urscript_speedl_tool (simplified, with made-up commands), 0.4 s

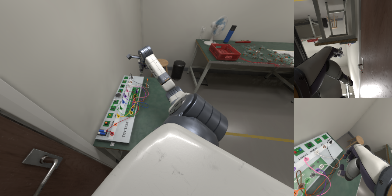R -50 463 695, -5 100 -4, -16 3 99, 10, tips 18 29 106, 17 65 108, 6 43 74, -10 40 66, -21 39 59. L -194 695 -282, -45 -70 55, -29 -47 -83, 96, tips 15 12 123, 21 -106 124, 4 -106 125, -13 -107 122, -28 -104 102. Base. Head -55 48. Camera 1430, 0 75 66, 100 0 0

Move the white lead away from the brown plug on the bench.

right: speedl(in_tool([-0.103, 0.145, 0.011, -0.04, -0.23, 0.25]), a=5)
right: rq_move(227)
right: set_thumb([0.000, 0.000, 0.000])
right: set_index([0.000, 0.000, 0.000])
right: set_middle([0.000, 0.000, 0.000])
right: set_ring([0.000, 0.000, 0.000])
right: set_little([0.000, 0.000, 0.000])
left: speedl(in_tool([0.000, 0.000, 0.000, 0.00, 0.00, 0.00]), a=5)
left: rq_move(0)
left: set_thumb([0.000, 0.000, 0.000])
left: set_index([0.000, 0.000, 0.000])
left: set_middle([0.000, 0.000, 0.000])
left: set_ring([0.000, 0.000, 0.000])
left: set_little([0.000, 0.000, 0.000])
set_base([0.000, 0.000, 0.000])
set_head([0.00, 0.00])
